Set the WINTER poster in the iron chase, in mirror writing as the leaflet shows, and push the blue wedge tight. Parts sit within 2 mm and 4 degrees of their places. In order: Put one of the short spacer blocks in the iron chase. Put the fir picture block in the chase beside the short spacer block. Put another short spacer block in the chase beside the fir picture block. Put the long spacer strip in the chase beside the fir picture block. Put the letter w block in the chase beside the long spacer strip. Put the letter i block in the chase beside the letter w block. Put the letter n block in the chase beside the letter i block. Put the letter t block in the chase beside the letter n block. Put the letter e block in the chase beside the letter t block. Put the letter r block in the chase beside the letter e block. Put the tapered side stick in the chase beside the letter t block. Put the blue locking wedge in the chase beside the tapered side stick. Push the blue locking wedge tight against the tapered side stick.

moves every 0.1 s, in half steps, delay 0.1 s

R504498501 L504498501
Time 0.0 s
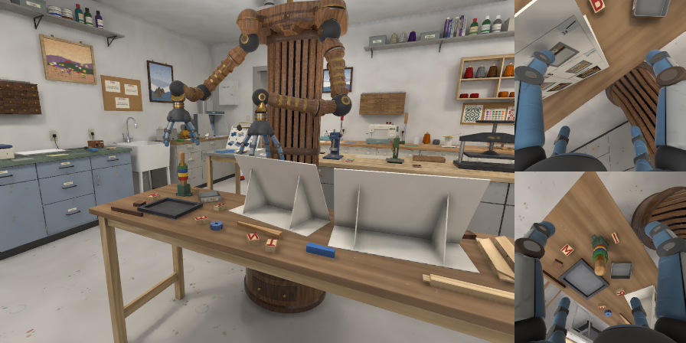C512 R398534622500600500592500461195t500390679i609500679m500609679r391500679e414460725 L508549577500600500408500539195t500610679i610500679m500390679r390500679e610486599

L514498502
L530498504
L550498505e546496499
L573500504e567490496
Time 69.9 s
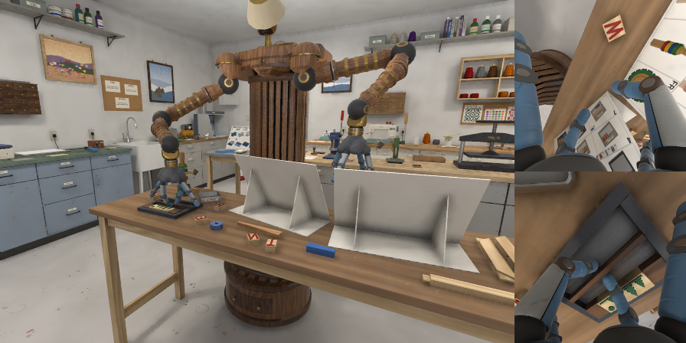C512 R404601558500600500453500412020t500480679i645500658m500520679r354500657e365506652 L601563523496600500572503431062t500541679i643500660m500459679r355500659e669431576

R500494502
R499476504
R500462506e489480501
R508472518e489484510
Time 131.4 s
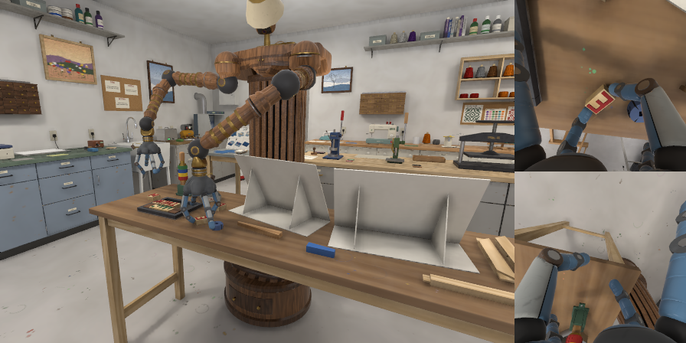C512 R342582651500600500586500551058t500461679i647500657m500539679r354500657e360437723 L446602513500600500589500545049t500534679i646500657m500465679r354500657e531471513

Lt500498499i497500503m500503499r503500503
Li494500505m500503498r506500505
Lt500496498i493500505m500505498
Lt500496499i496500503
Li496500503r505500503
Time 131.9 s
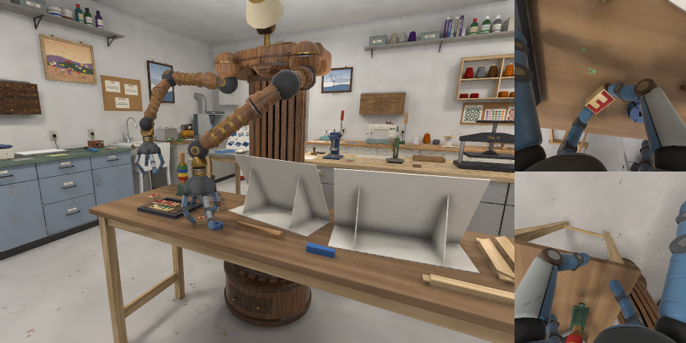C512 R342582651500600500586500551058t500461679i647500657m500539679r354500657e360437723 L446602513500600500589500545047t500533679i642500661m500466679r358500661e531471513

Lt500497499i496500503r504500503
hold
L504494501
L504476501
L501454502500502500500
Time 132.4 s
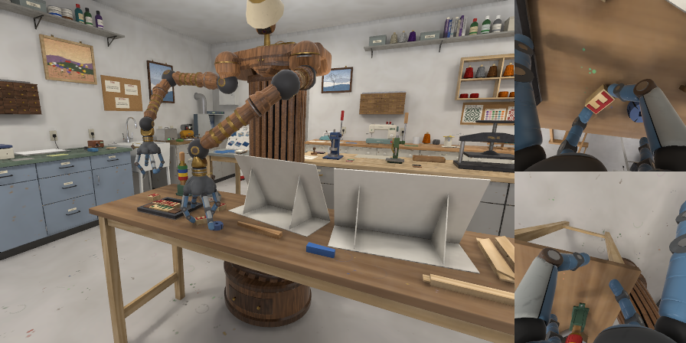C512 R342582651500600500586500551058t500461679i647500657m500539679r354500657e360437723 L446602513500600500589500545046t500532679i636500665m500466679r364500665e531470513

L495438513500514500500e497460495
L485434525500532500500e488456499
L476454537500556500500r501500501e474478506
L472480545500576498500e466496512
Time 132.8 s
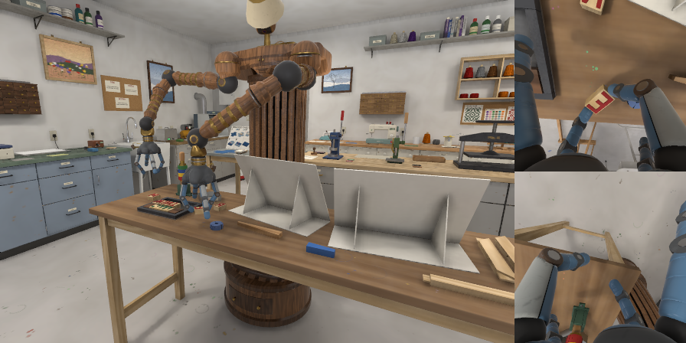C512 R343582651500600500586500551058t500461679i647500657m500539679r354500657e360437723 L444590515500600499594501533046t500532679i636500666m500466679r364500665e532462512

L469494548500584498500e459506516
L466498551500586500500e458506518
L468500554500586500500e460508519
L468498554500584500500e458508520
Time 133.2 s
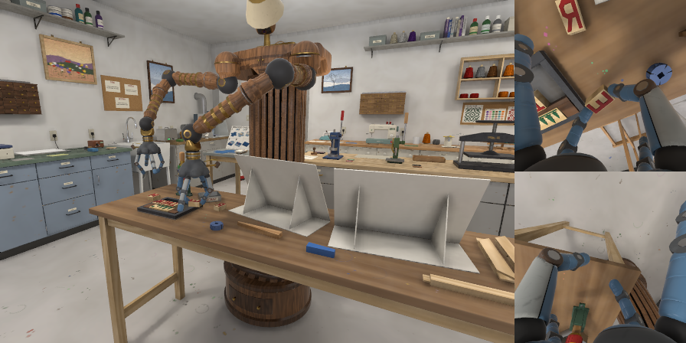C512 R342582651500600500586500551058t500461679i647500657m500539679r354500657e360437723 L438587524500600500598500480046t500532679i636500666m500466679r365500666e524461514

L466498553500584500500e457508522
L466498553500584500500e457508524
L466498553500584500500e459510525
L466498553500586502500e459510525
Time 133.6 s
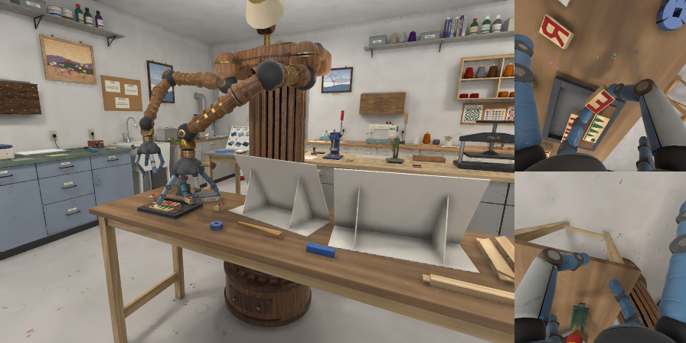C512 R342582651500600500586500551058t500461679i647500657m500539679r354500657e360437723 L428588537500600499559499419046t500532679i636500666m500466679r365500666e515462519

L468500554500586502500e461510525
L468498554500584500500e455510530
L471498550500578500500e462510528
L475502541500568500500e462510528
